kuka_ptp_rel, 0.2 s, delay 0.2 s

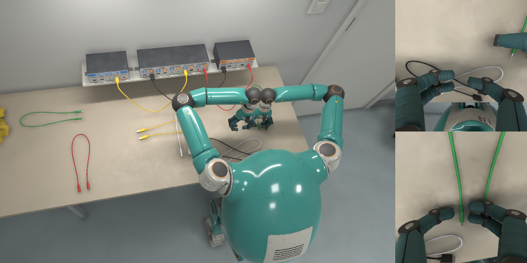R joints 106 59 -77 119 -84 88 2, 393 -115 2, -17 -5 -98, -13 -99 7, 21, tips 0 -20 130, 12 19 130, -12 18 130. L joints 116 42 -70 115 -75 96 2, 357 17 83, -16 7 -98, -14 -99 -5, 21, tips 0 19 130, 12 -19 131, -12 -18 131. Torso joints 355. Base. Camera -224 472 1347, 42 -18 -89, -20 -97 10

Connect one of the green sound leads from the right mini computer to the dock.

R: PTP_REL {A1 0.17, A2 0.01, A3 0.13, A4 0.05, A5 0.21, A6 0.14, A7 0.08}
R: GRIP(12.0)
R: SET_thumb({thumb_x 0.0, thumb_y 4.4, thumb_z -0.5})
R: SET_index({index_x 0.0, index_y -4.8, index_z 0.0})
R: SET_middle({middle_x 0.0, middle_y -4.9, middle_z -0.1})
L: GRIP(20.6)
